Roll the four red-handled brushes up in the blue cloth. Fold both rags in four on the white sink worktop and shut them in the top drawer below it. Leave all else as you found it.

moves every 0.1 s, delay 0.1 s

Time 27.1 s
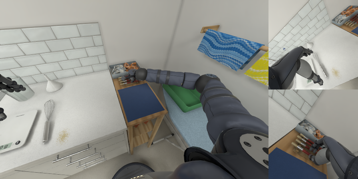C546 R494619391491596525468473591015t515532624i524562625m507562625r490540566l479539560e583572327 L402560294500600500535500406096t515512623i521394624m504394625r487393622l472396602e364549217 E480546

R499506503498500500500
R500505502
R499503502499499499500
hold
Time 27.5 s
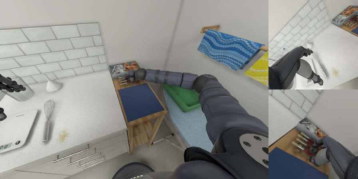C546 R494622392492597523467476591018t515530624i524563625m507564625r490540566l479539560e581573328 L402560294500600500535500406096t515512623i521394624m504394625r487393622l472396602e364549217 E480546

R500499500500500500500
hold
hold
R500502500
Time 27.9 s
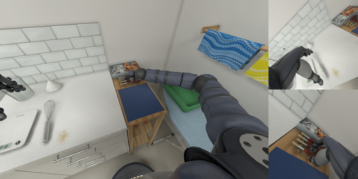C546 R494622392492597523467476591018t515530624i524563625m507564625r490540566l479539560e581573328 L402560294500600500535500406096t515512623i521394624m504394625r487393622l472396602e364549217 E480546

R499504501
R499505501
R500505501
R500505501
